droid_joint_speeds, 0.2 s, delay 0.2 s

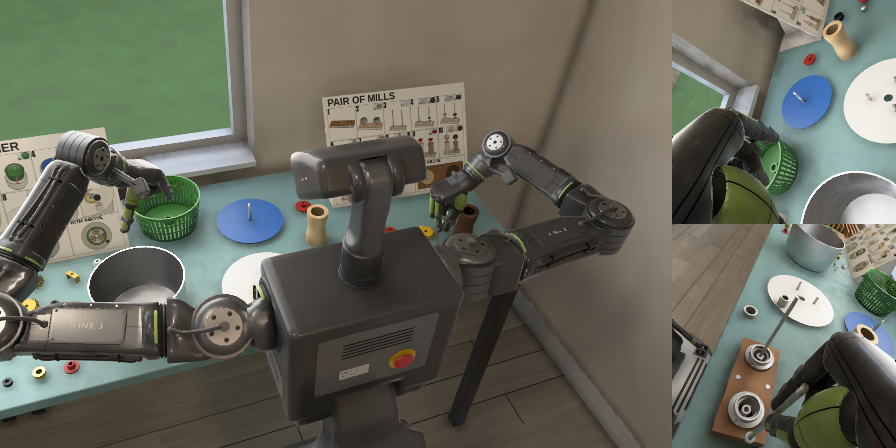R joints 83 90 -83 106 133 -83 -64, 311 -352 153, -19 12 -97, 17 98 8, 0, tips 15 37 125, 16 54 126, 6 44 68, -10 42 60, -21 40 54. L joints 129 80 -99 116 113 -76 -13, 384 290 298, 7 6 -100, -62 79 0, 72, tips 15 12 123, 16 -105 124, 6 -44 74, -10 -40 66, -21 -39 60. Torso joints 371. Base. Camera -544 293 1079, 68 -29 -67, -34 -94 6

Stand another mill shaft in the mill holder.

[-0.03, -0.04, 0.01, 0.15, -0.04, 0.14, 0.14, 1.00, 0.005, 0.005, -0.002, 0.000, -0.006, 0.000, 0.000, 0.000, 0.000, 0.000, 0.000, 0.000, 0.000, 0.000, 0.000, 0.00, 0.00, 0.00, 0.00, 0.00, 0.00, 0.00, 0.26, 0.000, 0.000, 0.000, 0.000, 0.000, 0.000, 0.000, 0.000, 0.000, 0.000, 0.000, 0.000, 0.000, 0.000, 0.000, 0.000, 0.000, 0.000, 0.00]
